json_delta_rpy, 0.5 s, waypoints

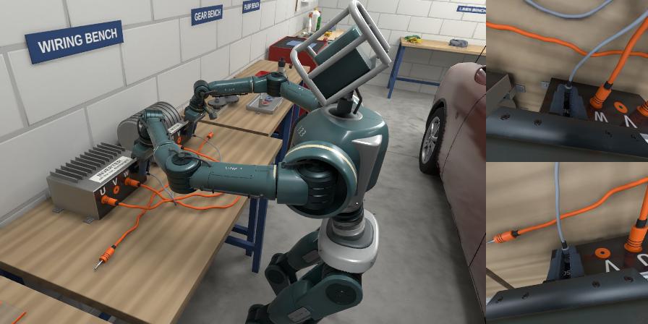R 632 -256 68, 25 0 -97, -2 100 0, 11. L 628 85 68, 25 1 -97, 1 100 1, 11. Base. Camera 3 875 685, 28 -82 -50, -93 -35 6

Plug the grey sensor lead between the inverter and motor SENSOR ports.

{"right": {"position": {"x": -3.2, "y": 0.0, "z": -1.1}, "rotation": {"roll": 0.1, "pitch": -1.0, "yaw": 0.0}, "grip": 0.00}, "left": {"position": {"x": -1.3, "y": 0.1, "z": 0.4}, "rotation": {"roll": -0.2, "pitch": -1.2, "yaw": 0.0}, "grip": 0.00}, "base": {"forward": 0.3, "left": 0.0, "turn_left": 0.0}}
